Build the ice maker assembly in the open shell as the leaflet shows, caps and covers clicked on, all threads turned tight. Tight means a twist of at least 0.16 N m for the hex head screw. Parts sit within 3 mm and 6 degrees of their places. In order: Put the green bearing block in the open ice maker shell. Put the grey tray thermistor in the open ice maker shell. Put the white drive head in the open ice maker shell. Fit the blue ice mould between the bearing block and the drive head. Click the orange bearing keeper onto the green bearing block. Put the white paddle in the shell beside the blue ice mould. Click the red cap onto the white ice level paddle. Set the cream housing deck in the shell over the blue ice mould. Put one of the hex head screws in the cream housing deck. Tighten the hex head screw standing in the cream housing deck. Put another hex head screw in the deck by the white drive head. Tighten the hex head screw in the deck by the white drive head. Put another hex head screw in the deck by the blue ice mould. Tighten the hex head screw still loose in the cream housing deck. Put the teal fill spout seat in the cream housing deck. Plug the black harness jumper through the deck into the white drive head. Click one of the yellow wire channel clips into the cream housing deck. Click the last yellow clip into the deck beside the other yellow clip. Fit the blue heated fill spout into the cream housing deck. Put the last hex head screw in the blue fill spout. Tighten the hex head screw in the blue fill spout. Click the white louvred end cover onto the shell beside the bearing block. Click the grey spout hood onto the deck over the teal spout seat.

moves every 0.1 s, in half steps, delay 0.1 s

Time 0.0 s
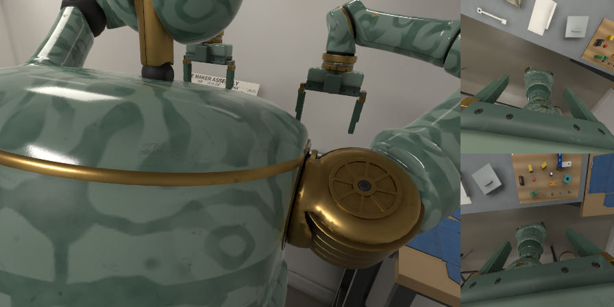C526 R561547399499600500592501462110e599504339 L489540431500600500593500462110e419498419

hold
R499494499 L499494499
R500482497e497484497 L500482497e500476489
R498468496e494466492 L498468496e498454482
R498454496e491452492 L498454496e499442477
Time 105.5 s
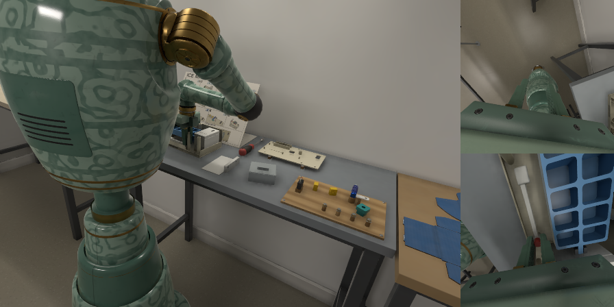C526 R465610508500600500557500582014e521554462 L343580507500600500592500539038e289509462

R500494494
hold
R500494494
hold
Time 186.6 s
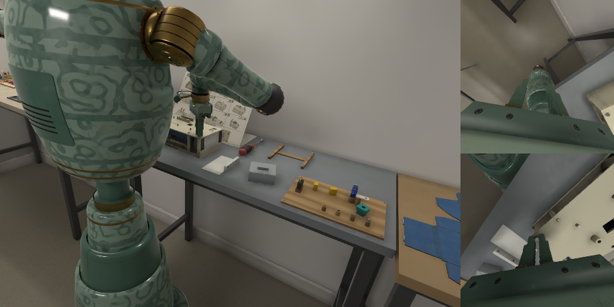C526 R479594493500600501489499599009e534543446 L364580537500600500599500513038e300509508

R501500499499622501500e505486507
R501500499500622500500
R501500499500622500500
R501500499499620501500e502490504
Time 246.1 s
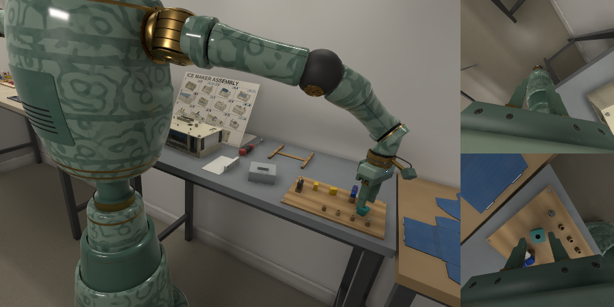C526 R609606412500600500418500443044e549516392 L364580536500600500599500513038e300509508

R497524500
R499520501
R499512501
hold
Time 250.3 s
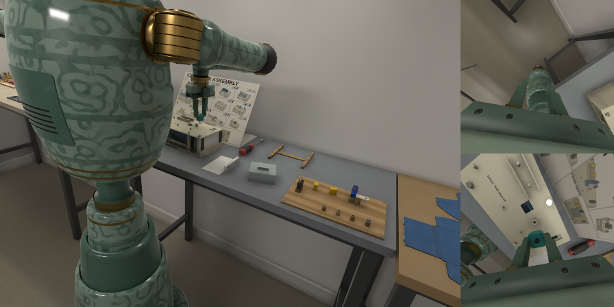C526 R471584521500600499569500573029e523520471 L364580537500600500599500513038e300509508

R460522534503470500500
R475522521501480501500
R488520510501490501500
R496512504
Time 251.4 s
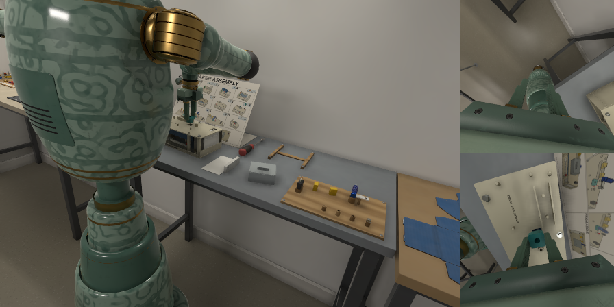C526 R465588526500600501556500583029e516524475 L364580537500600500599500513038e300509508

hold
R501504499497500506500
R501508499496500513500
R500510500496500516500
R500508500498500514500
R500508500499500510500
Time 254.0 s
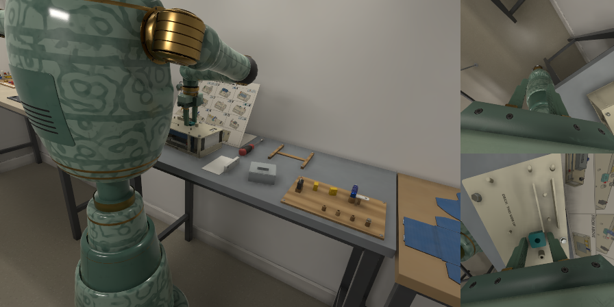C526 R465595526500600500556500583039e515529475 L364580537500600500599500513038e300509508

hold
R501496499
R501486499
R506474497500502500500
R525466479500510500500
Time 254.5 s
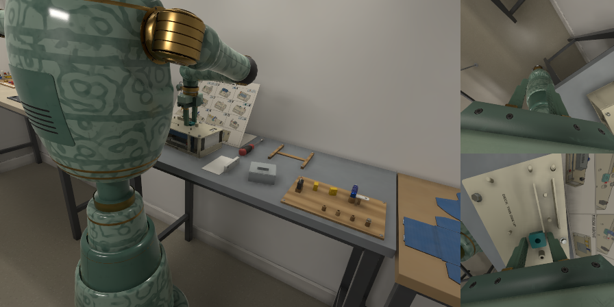C526 R466593526500600500557500582039e515527475 L364580537500600500599500513038e300509508

R551466457500520500500
R577474435499532501500
R593482420499540501500
R599490414499542499500
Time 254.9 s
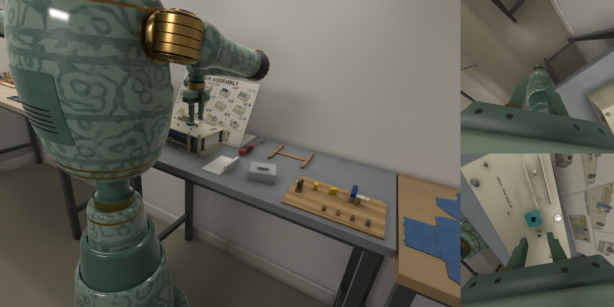C526 R480587514499600501572500569039e531522464 L364580537500600500599500513038e300509508

R600494413499542499489e578488398
R603496412497542500500
R604500411497542500500
R603502412497544500500
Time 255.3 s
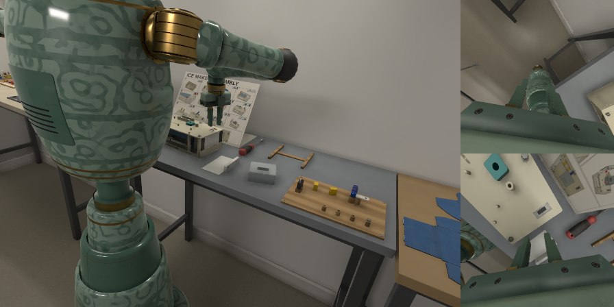C526 R500586497500600500589500545028e545519441 L364580537500600500599500513038e300508508

R601504411499544499500
R601504411499542499500
R601506411500542500500
R601508414500542500500
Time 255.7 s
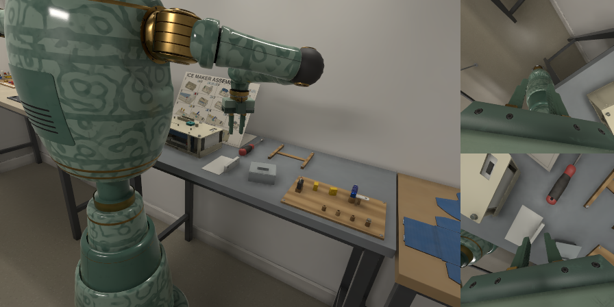C526 R519587481500600500598500519028e552516415 L364580536500600500599500513038e300508508

R601510414499542499500
R599512414497542500500
R599514414499542499500
R600518415499542499500
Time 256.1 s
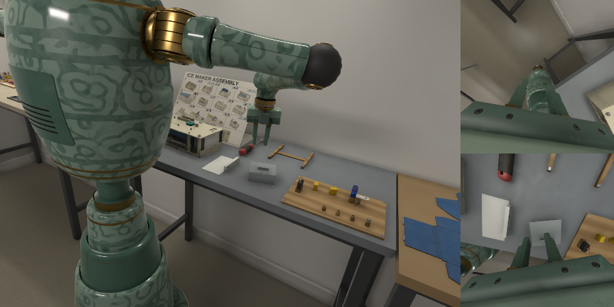C526 R540589463500600500599500489028e550512392 L364580536500600500599500513038e300508508

R599520417499542499500
R590524423500538500500
R579526432500532500500
R562530445499526499500
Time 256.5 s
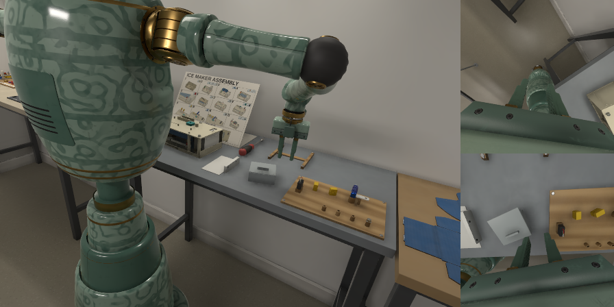C526 R559594446499600500592501461028e546510381 L364580536500600500599500513038e300508508

R548530460500520497500
R527526476500512497500
R514520488
R504512496500502500500
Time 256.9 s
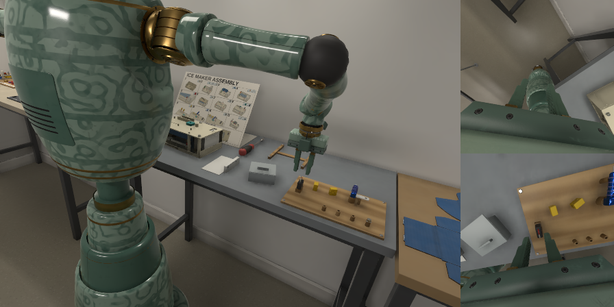C526 R568600439500600500586500449028e546510380 L364580536500600500599500513038e300508508

hold
hold
hold
hold
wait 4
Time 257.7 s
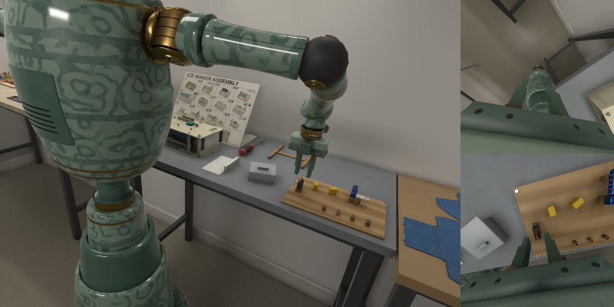C526 R568601439500600500586500449028e546510380 L364580536500600500599500513038e300508508

R497510500500498500500
R497522500500496500500
R497534500
R500538500
R500532500
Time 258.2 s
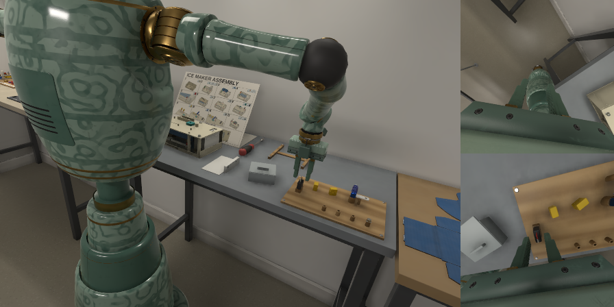C526 R568606439500600500587500451028e547512383 L364580536500600500599500513038e300508508

R499522499
R499512499
hold
hold
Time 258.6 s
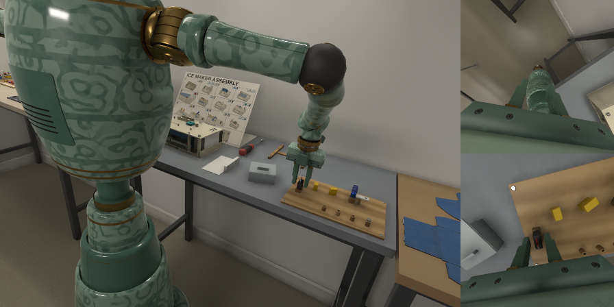C526 R568610439500600500587500451028e547513384 L364580536500600500599500513038e300508508

R500498500503498500472
hold
R500500500500500500500
R500500500
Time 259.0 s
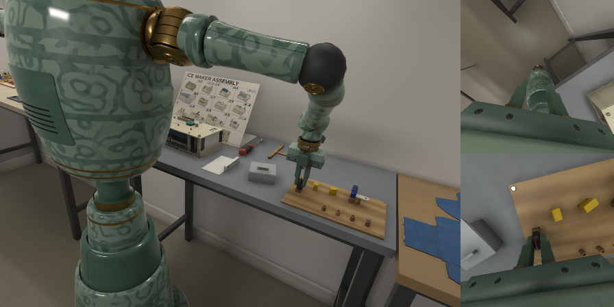C526 R568610439500600501587500451013e547513384 L364580536500600500599500513038e300508508

hold
hold
hold
R499486499
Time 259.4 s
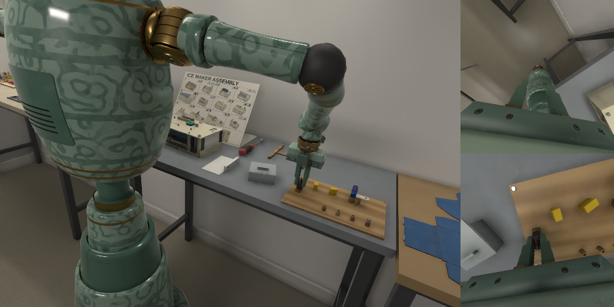C526 R568610439500600501587500451013e547513384 L364580536500600500599500513038e300508508

R499470501
R490446510
R477430522
R452428546500502500500
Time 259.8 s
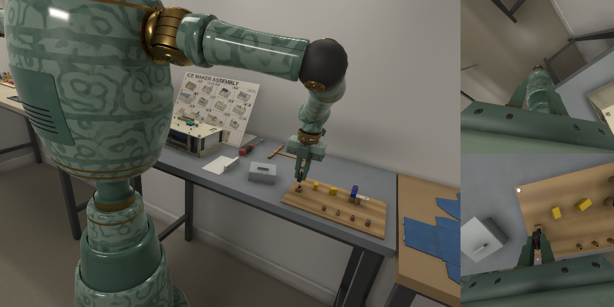C526 R565598442501600501587500451013e546510381 L364580536500600500599500513038e300508508

R431438569
R417452584499502501500
R413462588499502501500e522508564
R409470590500504500500e523508576
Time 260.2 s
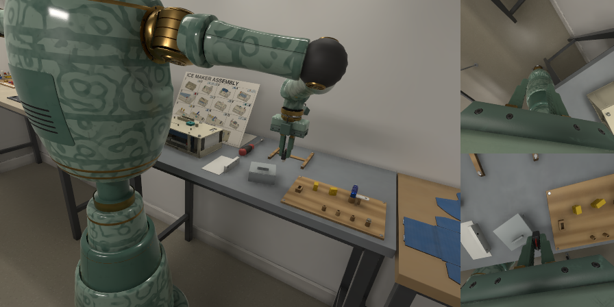C526 R550589457500600500586500449013e549512388 L364580536500600500599500513038e300508508

R409474590
R407480589
R407482591501504501500
R407486591
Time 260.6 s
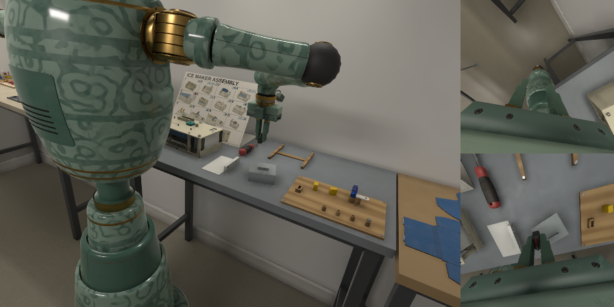C526 R531585476501600500585500448013e552514409 L364580536500600500599500513038e300509508

R407488591501504501500
R407490589
R410494588500502500500
R415496583500502500500
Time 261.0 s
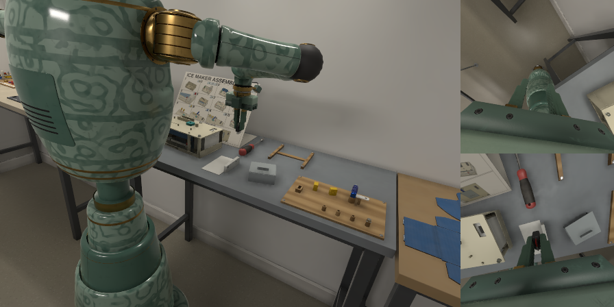C526 R509583497500600499584499446013e549515434 L364580536500600500599500513038e300509508

R421500577501504501500
R430504566
R440508559
R450512551
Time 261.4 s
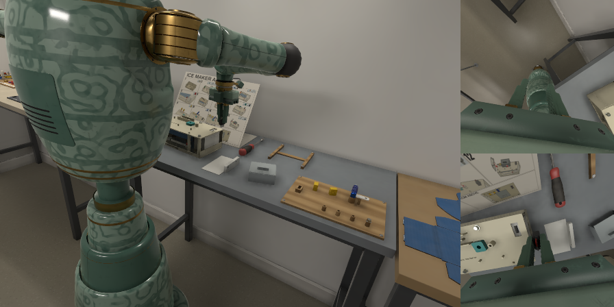C526 R497584509500600500583500444013e540516453 L364580537500600500599500513038e300509508

R458514543
R473516527501502499500
R485516513
hold
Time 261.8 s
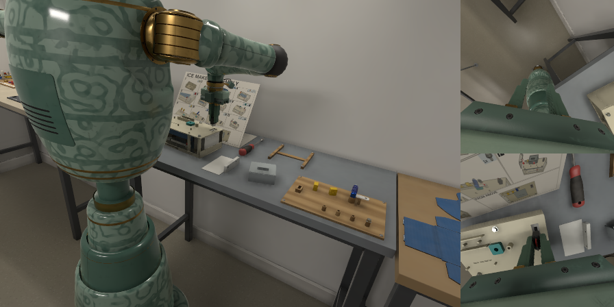C526 R490587516500600500583500444013e534519460 L364580537500600500599500513038e300509508

hold
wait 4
R500500500
hold
hold
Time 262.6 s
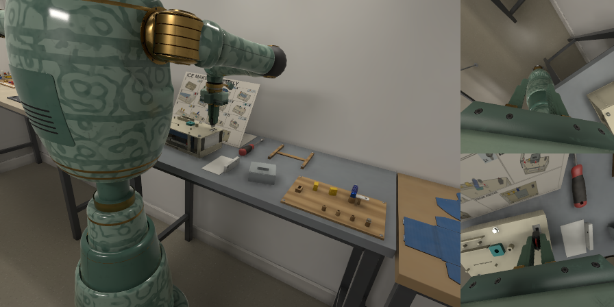C526 R490588516500600500583500444013e534519460 L364580537500600500599500513038e300509508

hold
R500506500500500494500
R500514500499500486500
R500516500498500482500
R501514501499500483500
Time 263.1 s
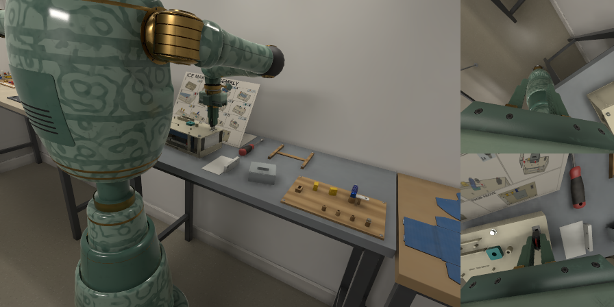C526 R490590516508600499582493444013e532519463 L364580537500600500599500513038e300509508

R500512500500500489500
R501512499
R499506499
R496502499
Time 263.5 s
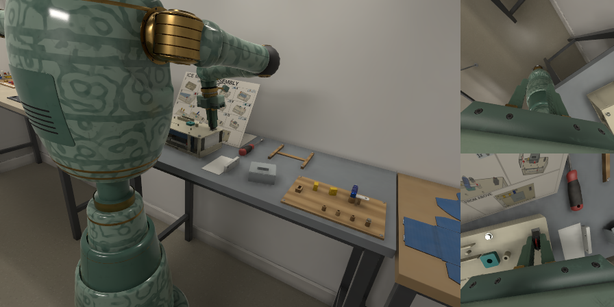C526 R490592516513599499582488444013e530519465 L364580536500600500599500513038e300509508

R493500499
R491500498
R491500498
R491500498
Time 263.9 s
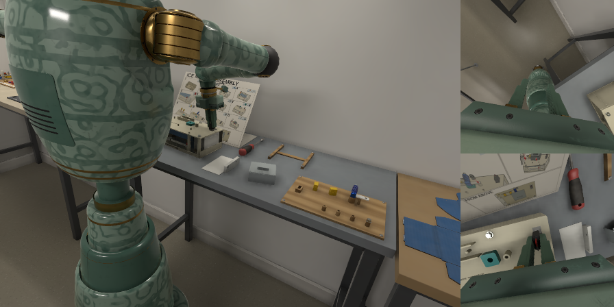C526 R489592516514599499582488444013e529519466 L364580537500600500599500513038e300509508

R493502496500500506500
R496504496499500510500
R498506496501502514500
R501504496501502517500
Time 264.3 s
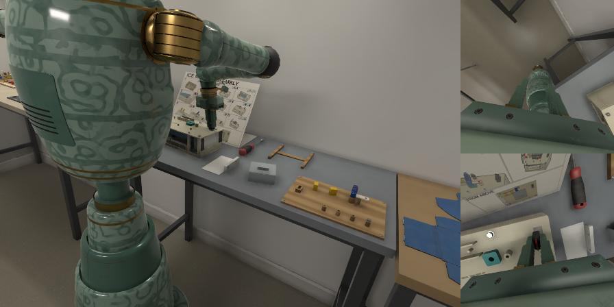C526 R489593516509600500582493443013e531520464 L364580537500600500599500513038e300509508

R506504497501500517500
R507504498501500514500
R506502500500500508500
hold
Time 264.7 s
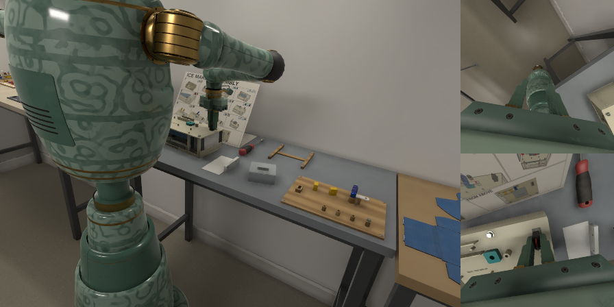C526 R490593516499600500582501443013e534523460 L364580536500600500599500513038e300509508

hold
hold
R501504501
R503512500
R501518501
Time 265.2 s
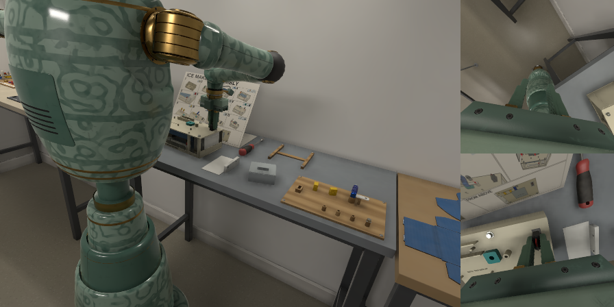C526 R490594516499600500582501443013e533523460 L364580536500600500599500513038e300509508

R500520500
R500526500
R501530501
R501530501
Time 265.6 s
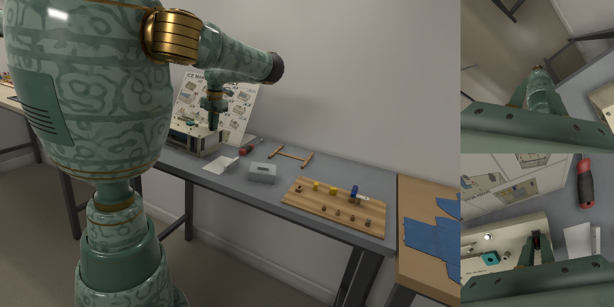C526 R490595516499600501582501443013e533524460 L364580536500600500599500513038e300509508

hold
hold
R501524501
R501518501
R501512501
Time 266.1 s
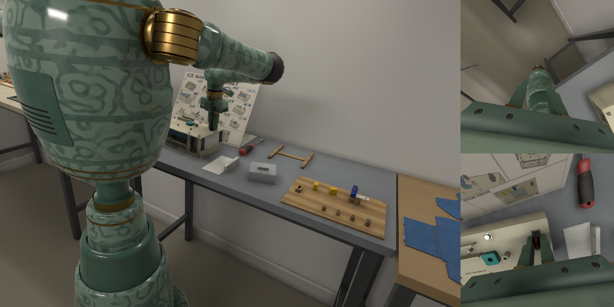C526 R490595516499600501582501443013e533524460 L364580536500600500599500513038e300509508

R501508501
R501504501
R501502501
R501496501
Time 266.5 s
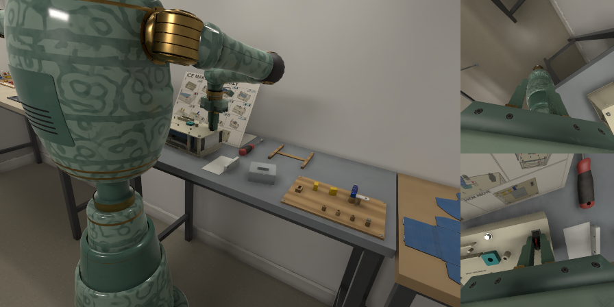C526 R490595516499600500582501443013e533523460 L364580536500600500599500513038e300509508

R501492501
R500492500
hold
hold
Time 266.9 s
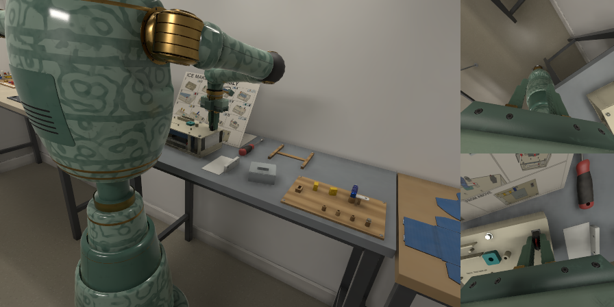C526 R491594516499600501582501443013e534523460 L364580537500600500599500513038e300509508

R499500499
R499502499499500501510
R499502499
hold
hold
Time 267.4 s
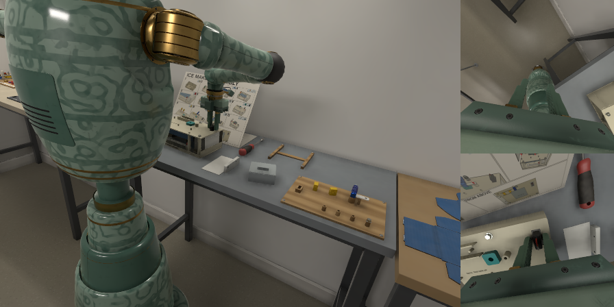C526 R490595516499600500582501443023e533523460 L364580537500600500599500513038e300509508

R501498499
R501488499
R501474499
R511454491
R526442478500498500500
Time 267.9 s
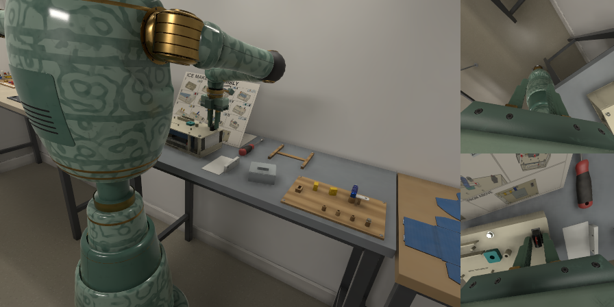C526 R491591516499600500582501443023e535520459 L364580537500600500599500513038e300509508

R558452455500496500500
R584472433500494500505
R599490420500494500500
R601498417499492499500
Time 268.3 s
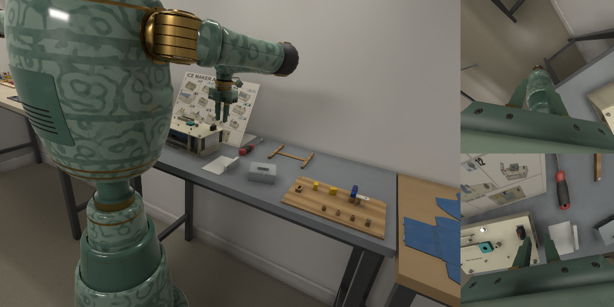C526 R504582505499600501584502446028e545515443 L364580537500600500599500513038e300509508

R601504417497492500500
R600506418497492500500
R601510417499492499500
R600512415499492499500
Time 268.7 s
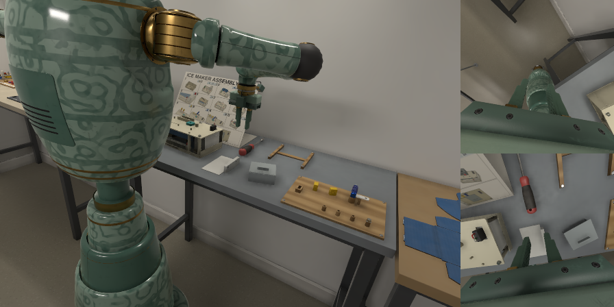C526 R527583486499600500587501451028e552515420 L364580537500600500599500513038e300509508

R599514417499494499500
R599518420500494500500
R599520420500494500500
R599522420499492499500
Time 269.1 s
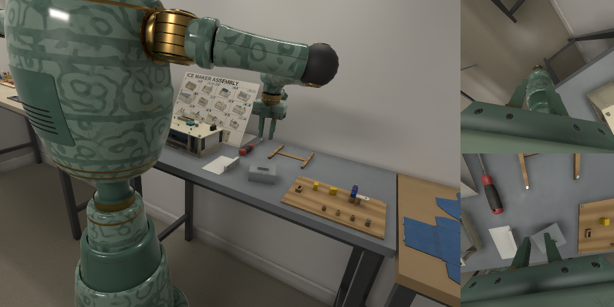C526 R546586472499600501589501455028e551514400 L364580536500600500599500513038e300509508

R597526421499492499500
R595530424499492499500
R585532429499494499500
R578534436500494500500
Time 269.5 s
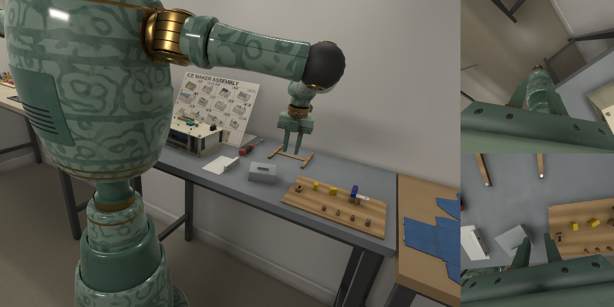C526 R566592455499600500592501460028e549513389 L364580536500600500599500513038e300509508

R567536445
R558538452500496497500
R542542463500496497500
R530542473
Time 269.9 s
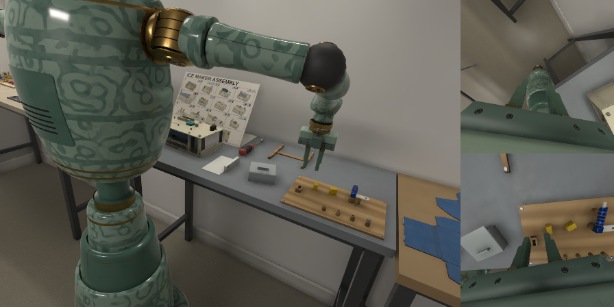C526 R579600444500600500593500463028e548514388 L364580536500600500599500513038e300509508

R518536484
R508524494
R501512499
hold
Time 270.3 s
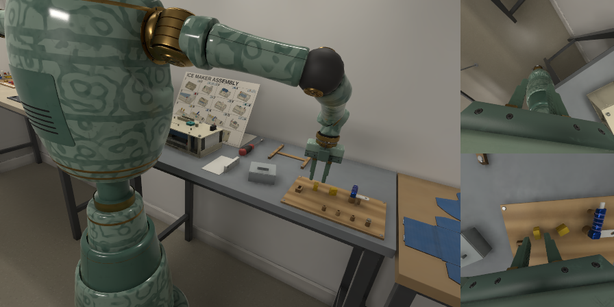C526 R583607442500600500593500464028e549516389 L364580536500600500599500513038e300509508

hold
R500500500500498500500
hold
R500500500500500500500
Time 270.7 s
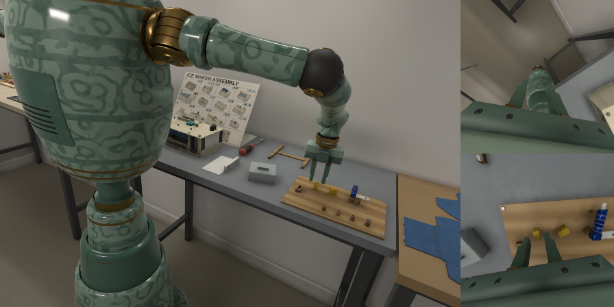C526 R583607442500600500593500464028e549516389 L364580536500600500599500513038e300509508

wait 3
R500508503
R500518503
R500522503
R500518500501500499500
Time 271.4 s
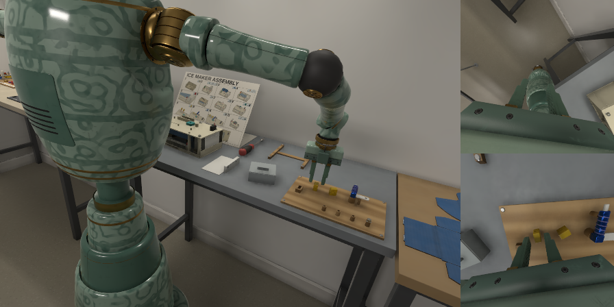C526 R583610442500600500593500464028e549517391 L364580536500600500599500513038e300509508

R500510500
hold
hold
R500498500500500500472
